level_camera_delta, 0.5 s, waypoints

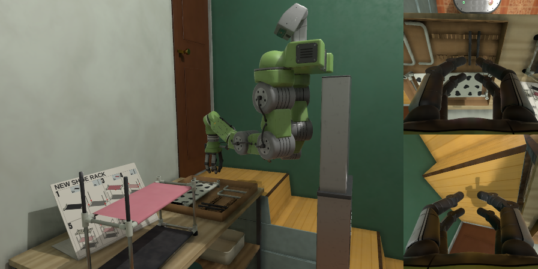R 429 429 1897, 0 86 50, -70 36 -62, 24, tips 18 -20 146, 18 20 146, -18 20 146, -18 -21 147. L 52 385 1467, 1 100 -1, -50 -1 -87, 16, tips 18 16 147, 18 -16 147, -18 -16 147, -18 16 147. Base. Camera 1373, 0 14 99, 100 3 0

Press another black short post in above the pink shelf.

R500500500500500500501t500500500i500500500m500500500r500500500 L500621500501500501499t500500500i500500500m500500500r500500500 B500500500
